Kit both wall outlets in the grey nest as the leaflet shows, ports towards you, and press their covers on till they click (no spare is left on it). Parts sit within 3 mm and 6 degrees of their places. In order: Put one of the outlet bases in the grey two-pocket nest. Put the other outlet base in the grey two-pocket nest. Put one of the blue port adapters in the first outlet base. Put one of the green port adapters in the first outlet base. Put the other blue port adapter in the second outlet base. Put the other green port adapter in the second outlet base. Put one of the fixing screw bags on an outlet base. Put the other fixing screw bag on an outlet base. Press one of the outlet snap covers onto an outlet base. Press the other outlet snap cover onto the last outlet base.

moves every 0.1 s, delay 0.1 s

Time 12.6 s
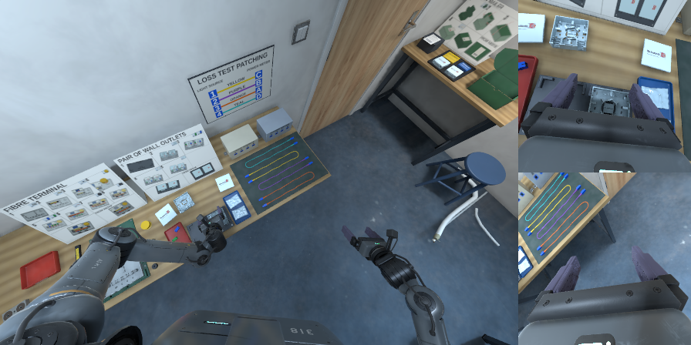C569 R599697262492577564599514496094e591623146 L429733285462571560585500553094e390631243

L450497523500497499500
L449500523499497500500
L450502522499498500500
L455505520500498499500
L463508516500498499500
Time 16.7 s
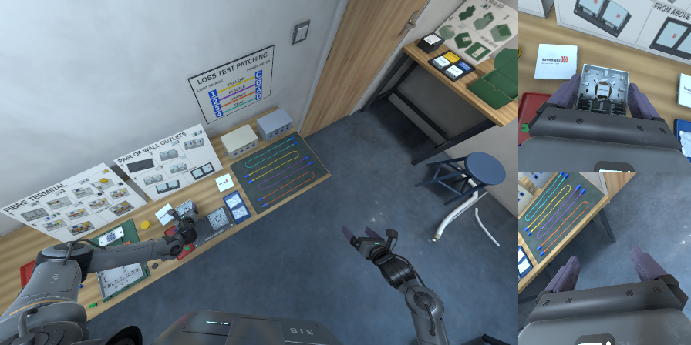C569 R599697262492577564599514496094e591623146 L406735283462572558584500555085e379627234

L530505458501504500500
L525508465500503501500
L516510478
L508509490
L503505497
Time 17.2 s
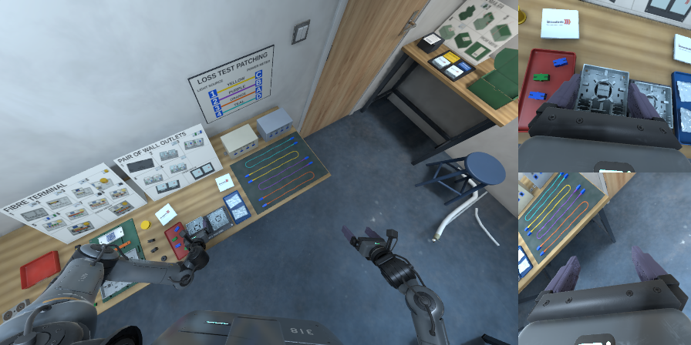C569 R599697262492577564599513496094e591623146 L419739265464572560586500551085e389635233

L501502499
hold
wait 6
L499500500
hold
hold
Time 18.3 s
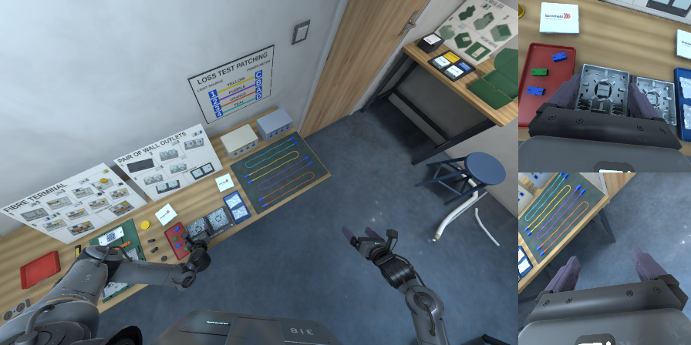C569 R599697262492577564599514496094e591623146 L419740265464572560586500551085e389635232

hold
L500502500
L499505501
L500507501
L501507500
L500506499
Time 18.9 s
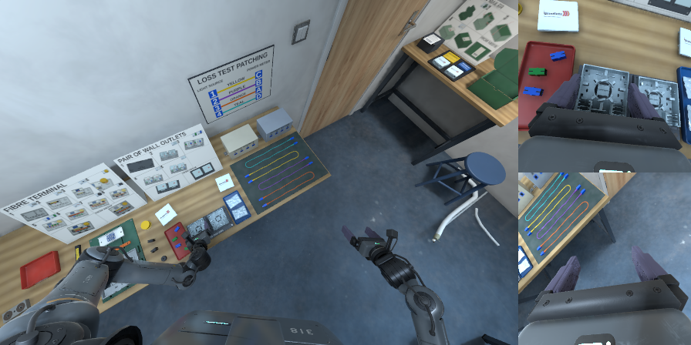C569 R598697262492577564599514496094e591623146 L419742265464571560586501551085e390636232

L500508499
L500509499
L500509500500499499500
hold
hold
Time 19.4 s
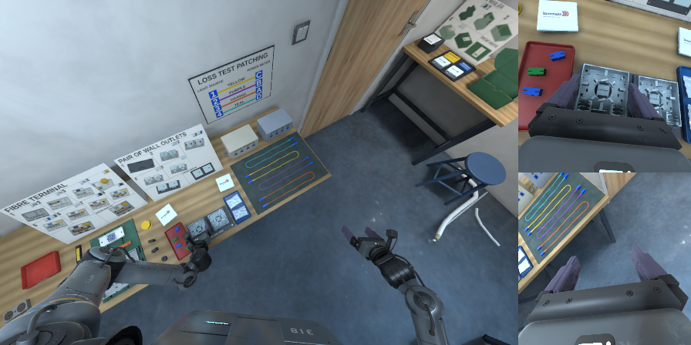C569 R598697263492577564599514496094e591624146 L420743265463571560586502551085e392637231

L499501500
L497493499
L498489500
L499490500
L501494500
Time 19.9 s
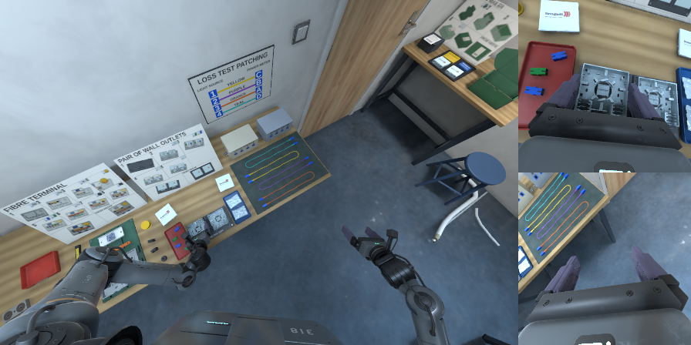C569 R598697262492577564599514496094e591623146 L419740265464572560586500551085e389635232

L500498500
hold
hold
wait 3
L501503500
L503506500
